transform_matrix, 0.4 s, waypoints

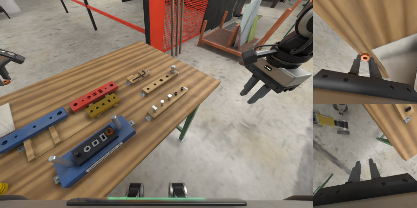R 360 -292 1012, 0 0 -100, 97 24 0, 24. L 484 631 971, 1 44 -90, -100 1 0, 24. Base. Head 0 52. Camera 115 0 1284, 62 0 -79, 0 -100 0
right matrix: -0.245 0.970 0.000 0.360 0.970 0.245 0.001 -0.292 0.001 0.000 -1.000 1.012; gripper: 0.024
left matrix: -0.011 -1.000 0.008 0.484 -0.899 0.014 0.438 0.631 -0.438 -0.002 -0.899 0.971; gripper: 0.024
base: 0.000 0.000 0.000
head: 0.001 0.908

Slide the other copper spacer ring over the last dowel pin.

right matrix: -0.244 0.970 0.000 0.360 0.970 0.244 0.001 -0.292 0.001 0.001 -1.000 1.012
left matrix: -0.012 -1.000 0.006 0.484 -0.898 0.013 0.439 0.630 -0.439 -0.001 -0.898 1.032; gripper: 0.000
